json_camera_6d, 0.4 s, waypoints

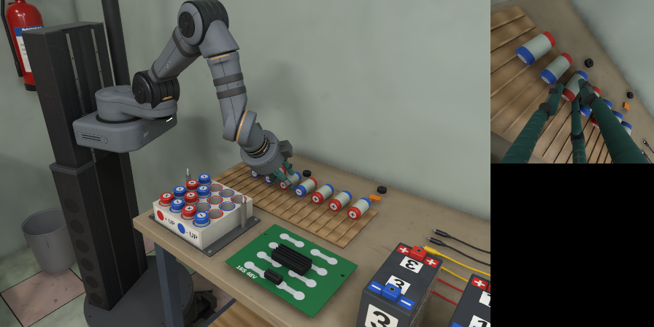R 117 46 1062, 44 44 79, 49 -85 20, 38. Base. Camera 563, 0 -89 -46
{"arm": {"position": [0.117, 0.046, 1.062], "rotation": [-0.753, -0.300, 0.586, 0.492, -0.847, 0.198], "gripper": 0.038}, "base": [0.000, 0.000, 0.000]}

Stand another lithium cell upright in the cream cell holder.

{"arm": {"position": [0.083, -0.025, 0.983], "rotation": [-0.737, -0.363, 0.571, 0.639, -0.650, 0.411], "gripper": 0.028}, "base": [0.000, 0.000, 0.000]}
